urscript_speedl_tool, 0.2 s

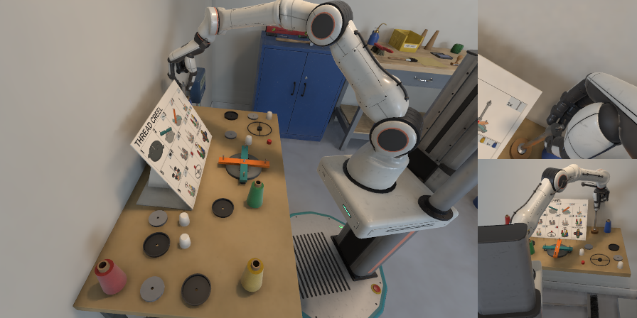R -204 455 965, 0 100 0, -99 0 16, 17, tips 21 47 177, 34 85 178, 9 85 178, -14 57 88, -30 57 79. Base. Camera 666, 5 66 75, 100 -8 0

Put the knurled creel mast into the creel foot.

speedl(in_tool([0.004, -0.013, -0.105, 0.00, 0.00, 0.00]), a=5)
rq_move(251)
set_thumb([0.000, 0.006, 0.000])
set_index([0.000, 0.000, 0.000])
set_middle([0.000, 0.000, 0.000])
set_ring([0.000, 0.005, -0.011])
set_little([-0.003, 0.005, -0.014])
set_base([0.000, 0.000, 0.00])
